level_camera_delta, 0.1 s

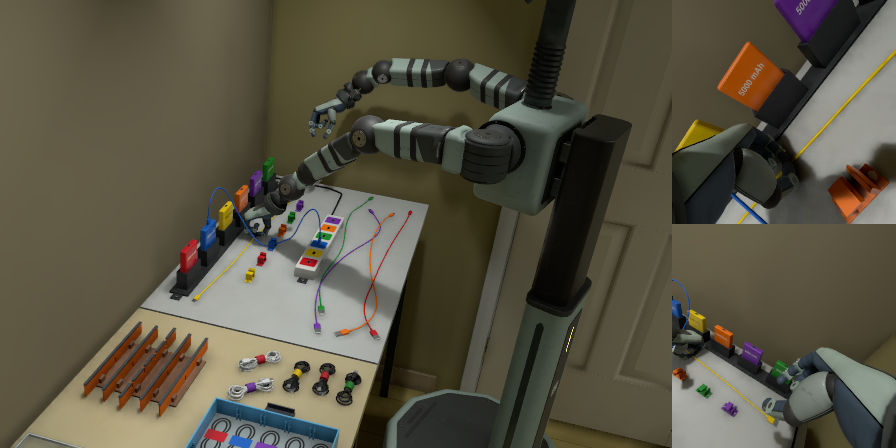R 21 725 1955, -12 89 -44, -97 0 25, 13, tips 13 21 104, 13 57 105, 5 37 62, -8 34 56. L -132 947 1697, 0 100 -1, 96 -1 -27, 0, tips 14 -33 90, 16 -44 92, 5 -36 59, -8 -34 53. Base. Camera 945, 4 46 89, 100 -10 0

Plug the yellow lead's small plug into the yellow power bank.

R500500500500500500499t500500500i500500500m500501500r500500499 L501502499500500499500t501493496i501507496m500500496r500500497 B500500500
